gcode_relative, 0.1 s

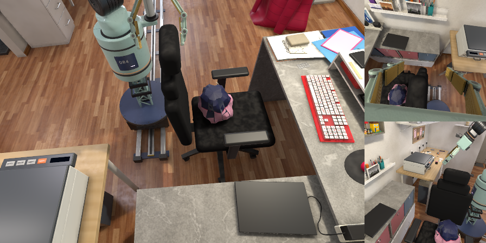R 556 233 1253, 53 -9 -85, -16 -99 0, 144. Base. Camera 1202 235 1748, -52 2 -85, 18 98 -8

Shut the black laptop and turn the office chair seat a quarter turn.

M100 (base) -13.9 2.1 0.7
